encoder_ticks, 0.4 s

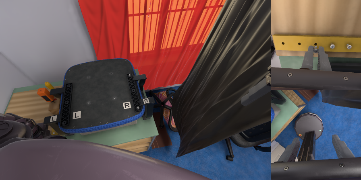R joints 5 141 35 130 -69 60 -12, 323 -216 607, 0 0 -100, -17 -99 0, 69. L joints 48 87 -128 81 -9 9 27, 148 579 55, 2 -4 -100, 90 44 0, 10. Torso joints 925. Base. Head 17 55. Camera 123 24 845, 55 17 -82, 29 -96 0
2103,3652,2445,3533,1268,2729,1909,69,2595,3037,597,2967,1942,2155,2354,10,925,0,0,2048,2241,2674

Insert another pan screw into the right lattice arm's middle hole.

2105,3655,2445,3528,1266,2733,1904,69,2592,3252,783,3145,1746,2133,2244,7,923,0,0,2048,2241,2674
